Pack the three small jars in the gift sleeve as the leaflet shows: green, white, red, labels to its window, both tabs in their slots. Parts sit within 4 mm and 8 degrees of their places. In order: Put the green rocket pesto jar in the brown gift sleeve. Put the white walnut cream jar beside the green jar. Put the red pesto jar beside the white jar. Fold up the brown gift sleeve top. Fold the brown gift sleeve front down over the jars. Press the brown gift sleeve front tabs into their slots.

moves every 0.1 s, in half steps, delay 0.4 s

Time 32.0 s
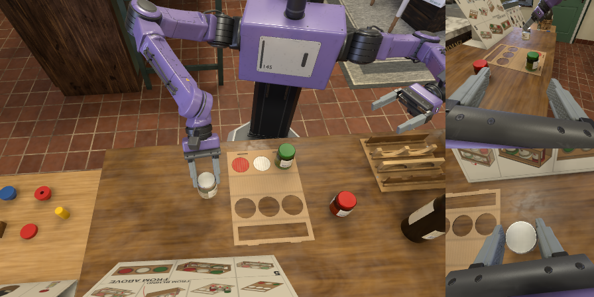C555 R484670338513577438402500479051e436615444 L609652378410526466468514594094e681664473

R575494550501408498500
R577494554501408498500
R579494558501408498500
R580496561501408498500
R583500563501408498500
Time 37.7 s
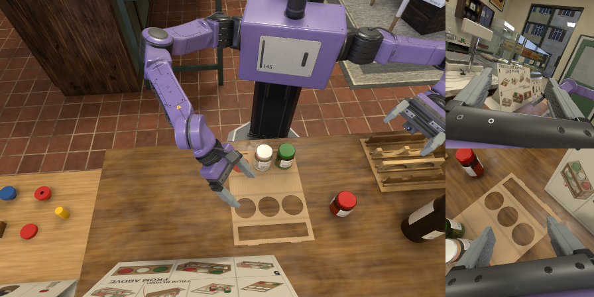C555 R507666327555576465448499415085e446625425 L590616334428479434437480575086e684646434

L471634497570470435500
R496500495500504500500 L483632525570476432500
L492624546567480432500
L502618550556484444500
L506610543544490458500
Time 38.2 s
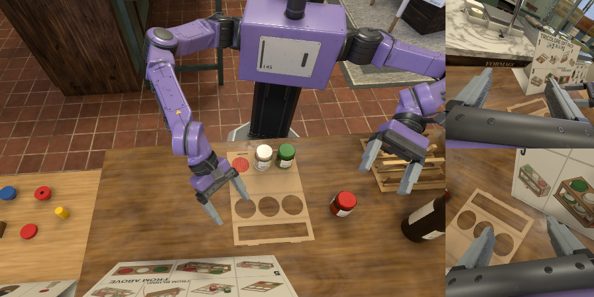C555 R500666316545575451427499432085e450623423 L580637318451530418413474543086e675642412

L507594529527494475500
L504572515
L503544507
hold
L500506500
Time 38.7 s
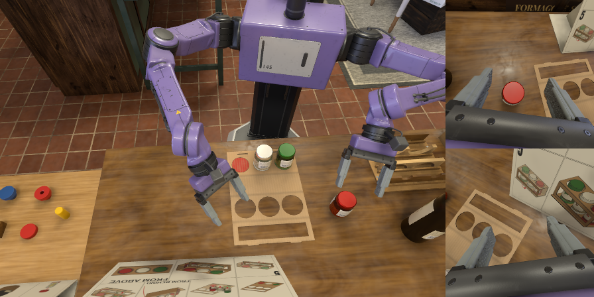C555 R499666315544575451426499433085e450623423 L579661326480573435404497527086e664635400

hold
hold
L500512497
L499524494
L499540492
L497546490
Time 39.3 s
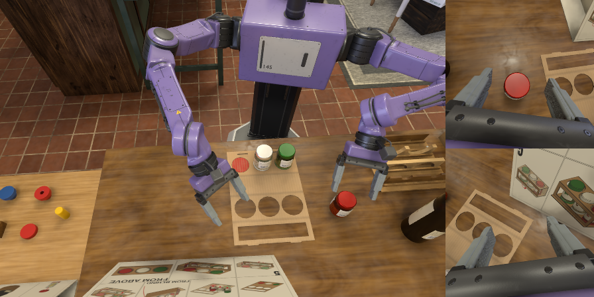C555 R499666315544575451426499433085e450623423 L579668327483576438403500526086e663636399

L497544490
L497538493
L498524496
hold
hold
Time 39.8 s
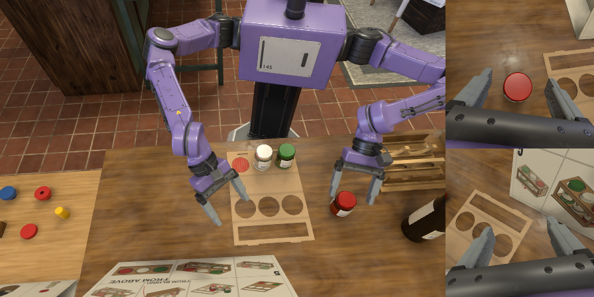C555 R499666315544575451426499433085e450623423 L579674325483576438403500526086e663638398

L500500500
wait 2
L500500500501500498460
L500500500501500498460
L500500500500500500466
hold
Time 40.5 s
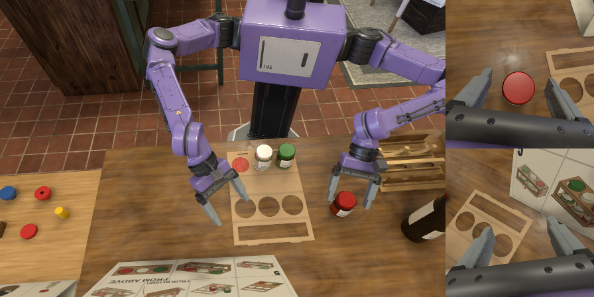C555 R499666315544575451426499433085e450623423 L579678325483576438403500526086e662639398

hold
hold
L500500500500500500490
hold
hold
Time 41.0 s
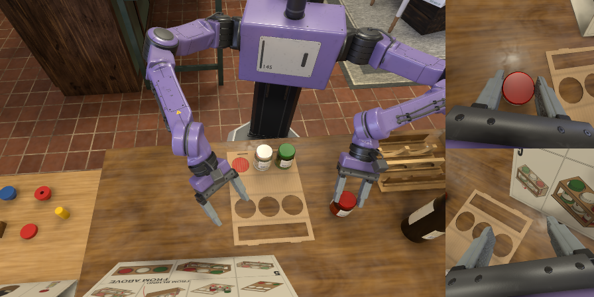C555 R499666315544575451426499433085e450623423 L579678325483576438403500526051e662639398

L500480500
L500456500
L500420500
L499390502
L495366504
L487358508
L463366521e462444485
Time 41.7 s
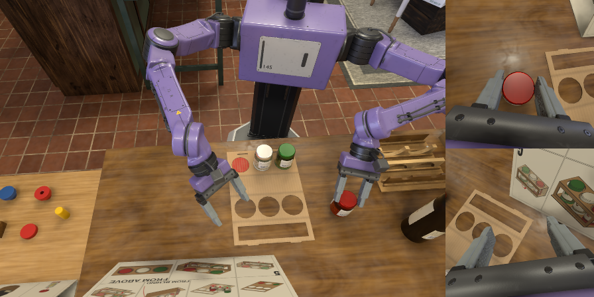C555 R499666315544575451426499433085e450623423 L579676324483577438403500526051e662638398

L439382535498498499500e447444478
L408416550
L389446561
L376474569
L372490571500498500500
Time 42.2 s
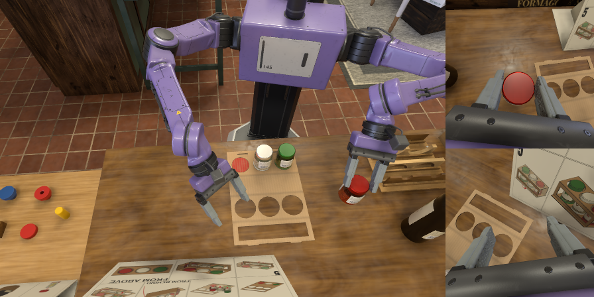C555 R500666315544575451426499433085e450623423 L577652325483577438403500526051e659629397

L371496573
L369500572
L368500573
L369500574
L369500574499498502500
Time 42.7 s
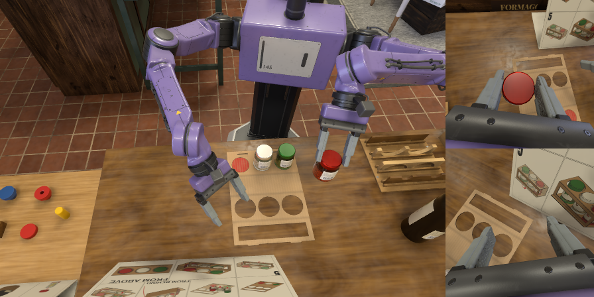C555 R499666315544575451426499433085e450623423 L556641337485576437403501525051e644619391

L371504573
L376522569
L386546564
L411582550500500500500
L439608535
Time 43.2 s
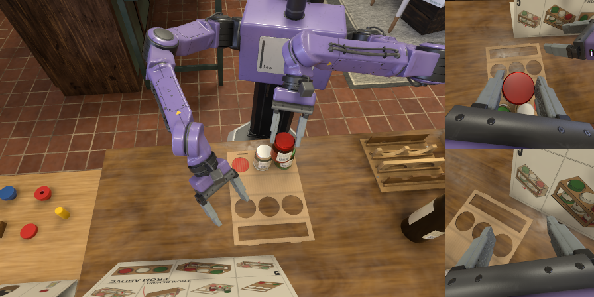C555 R499666315544575451426499433085e450623423 L530642351485577437403501523051e621612388

L467626519e463562476
L487624508
L498604503
L500576503
L500544503
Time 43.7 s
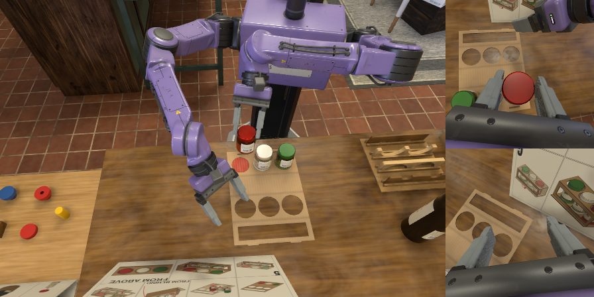C555 R499666315544575451426499433085e450623423 L509652363486576437403501522051e600613388

hold
hold
hold
hold
L503512500
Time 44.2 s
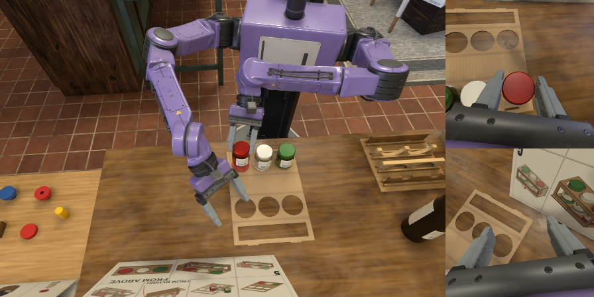C555 R499666315544575451426499433085e450623423 L507671364486576437403500523051e598623384

L503524500
L503530500
L502528501
hold
L500508503
hold
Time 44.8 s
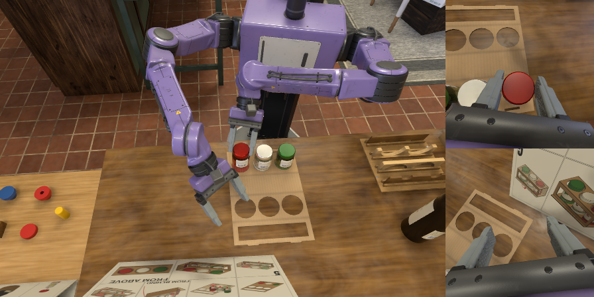C555 R499666315544575451426499433085e450623423 L507674364486576437403500523051e598624384

hold
L500500500500500500510
L500500500500500500508
hold
hold
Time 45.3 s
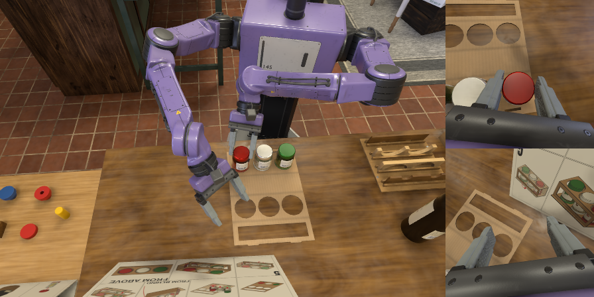C555 R499666315544575451426499433085e450623423 L507678364486576437403500523051e597626383

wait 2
R500498503507506490500
R501498506515512479500 L502498501
R500496507528524461500 L502482501
R500496510540532447500 L502464497502500501500
R499492512550542432500 L509448484510496500500
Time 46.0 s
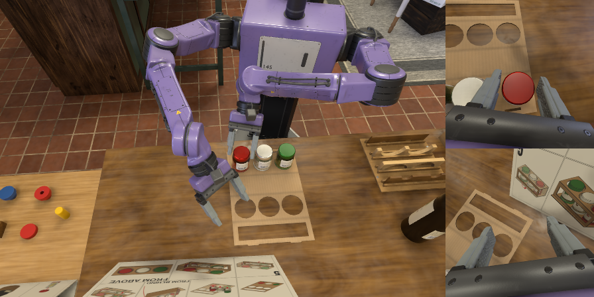C555 R499666315544575451426500433085e450623423 L507678364486576437403500523059e597626383

R501492513557548423500 L520448468520492499515
R501488513560552418500 L537476440537486496500
R499488512563552414495 L550510418551482494523
R498488513567548415500 L560540400562478495500
R496488512571544416483 L562554394565476494509
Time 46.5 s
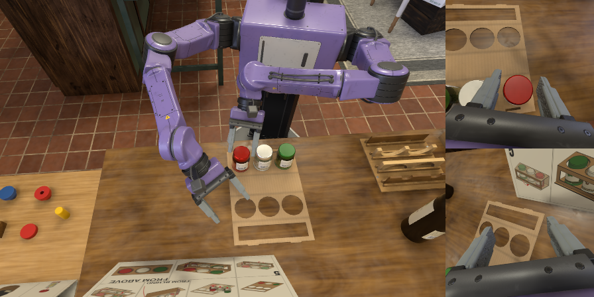C555 R500665317558569457420537452085e449626422 L508672363486578439402500522059e598624384

R495488514576538419500e482550505 L564560396564474496500
R497486515582530421468e491554499 L560564400561476496500
R496488517586524423500e495558497 L551572416549480496500
R494488515590518424482e502562490 L539576434538486498500
R494488515592512425500e509564491 L527568455523492499500
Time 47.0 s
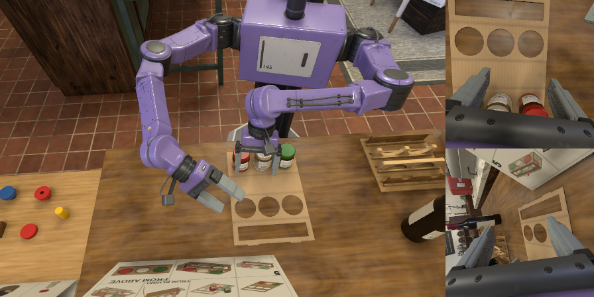C555 R499663320579548461450587506085e444634424 L518676346496595469400498508092e602628382

R494486515593508426493e510568492 L518554471513494499500
R493486517595504427500e511562491 L509532484
R492484519595498430500e513552492 L506516492
R489484519598492434500e519550491
R489486519598484437500e525546488
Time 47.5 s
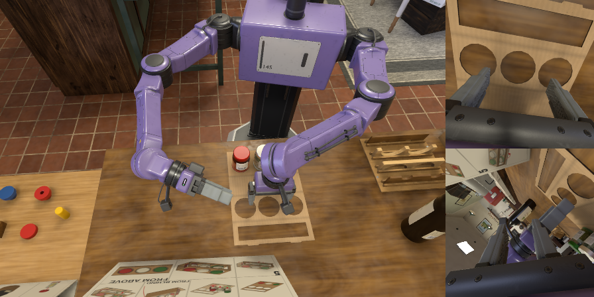C555 R498660322592523469502578563033e443645424 L527689331500600499400500496092e595637381

R489490519600478438500e529548486
R488496521597474441500e529546483
R487506518588472447500e531544487
R489514516577472454500
R491518513559478465500
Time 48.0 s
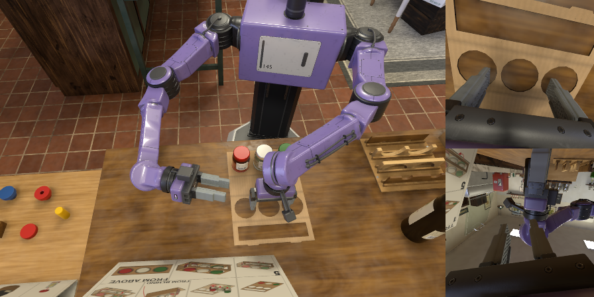C555 R496657326598496478522515596033e446656422 L528692330500600500400500495092e594639382

R495516511541482477500
R497510508524490487500
hold
hold
R500500500
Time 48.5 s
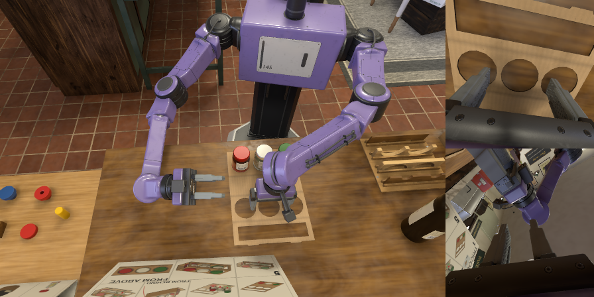C555 R494659329595473487501458591033e451664420 L528693330500600500400500495092e594640382

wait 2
L500510500
L500520500
L500526500
L500524500
hold
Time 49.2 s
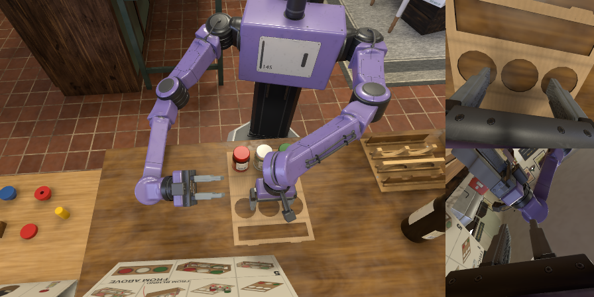C555 R494660330595470488496451587033e452666419 L528692330500600500400500495092e594640382

hold
hold
hold
hold
hold
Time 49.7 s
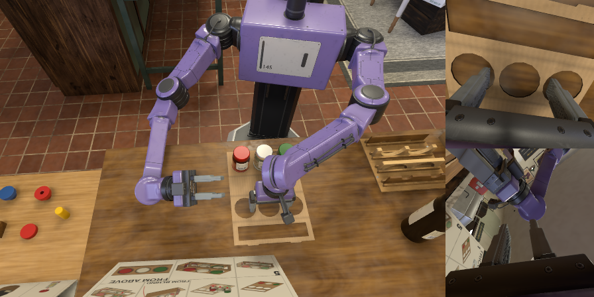C555 R494660330595470488496451587033e452666419 L528696330500600500400500495092e594642381

L500502500500500500495
hold
L500502500500500500495
hold
L500502500500500500495
hold
L500502500500500500495
hold
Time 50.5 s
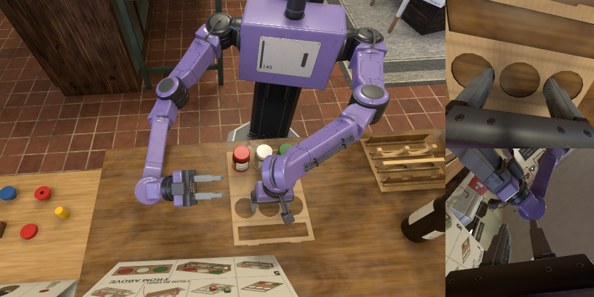C555 R494660330595470488496451587033e452666419 L528696330500600500400500495084e594642381

hold
L500498500496500499505
L500494500490500500500
L499488502478500499500
L500480503470500498500
L500474503462500498500
L499472504460500498500
L501470506457500499500
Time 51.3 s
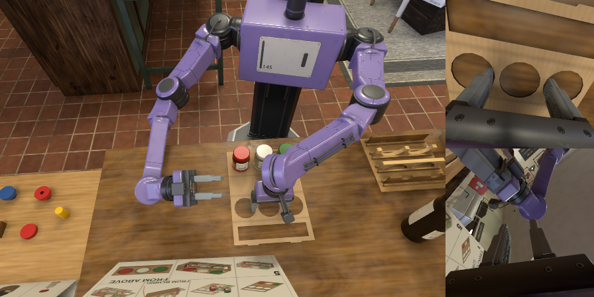C555 R494660330595470488496451587033e452666419 L528696330500600498400500495083e595641381

L500468507455502498500
L500468510455502498500
L499466512455502498500
L500466514454502499500
L498466516454502499500
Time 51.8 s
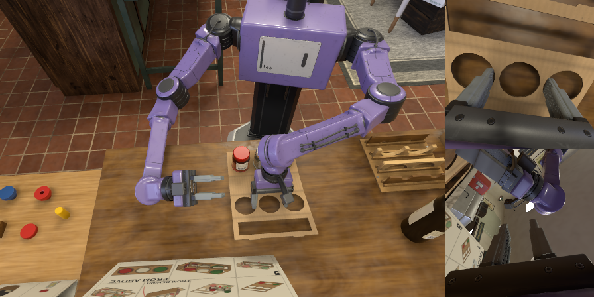C555 R494660330595470488496451587033e452666419 L528692330502597474400500495083e603638380

L500466517454502499500
L499466519455500498500
L499466522455500498500
L498466523455500498500
L499468526455500498500
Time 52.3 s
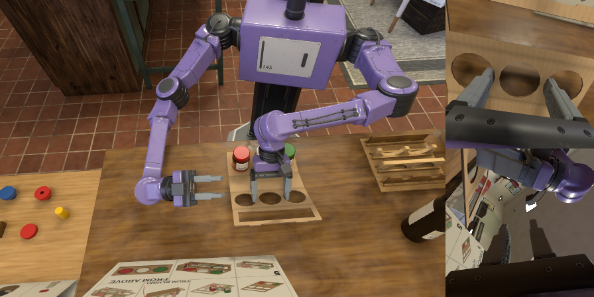C555 R494660330595470488496451587033e452666419 L528685332503584445400500495083e608632380

L499472526458500497500
L499478522467500499500
L500484517476500500500
L500490510486500500500
L501496506
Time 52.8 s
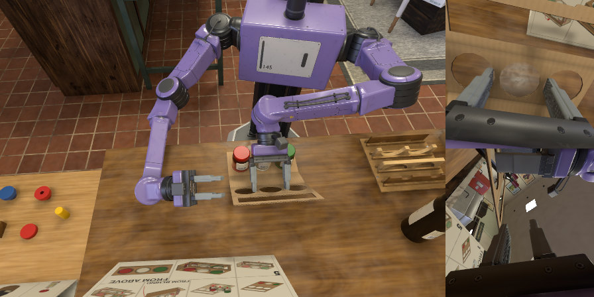C555 R494660330595470488496451587033e452666419 L527679336504563422400500495083e607625382

L500498503
hold
hold
R513500499503498500495
R527502497504498501500e509512501
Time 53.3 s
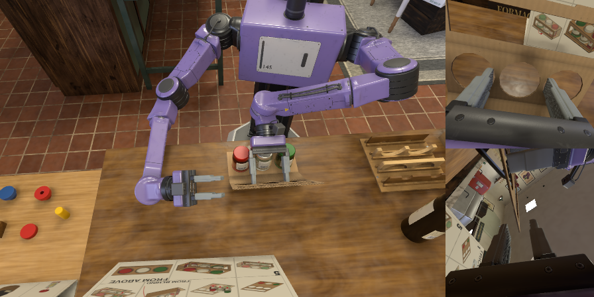C555 R494660330595470488496451587033e452666419 L527676339504549413400500495083e604621384

R541502497506498499494
R543502498504500501494
R542502500
R536500501502500501494
R525500503
R513500502
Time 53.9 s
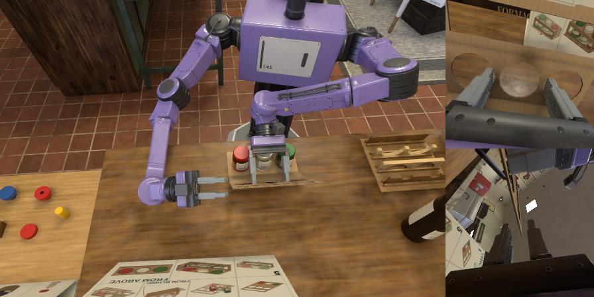C555 R497660329595470488495450586027e453667419 L527676339504549413400500495083e604621384

hold
R500500500500500500494
hold
R500500500500500500497
hold
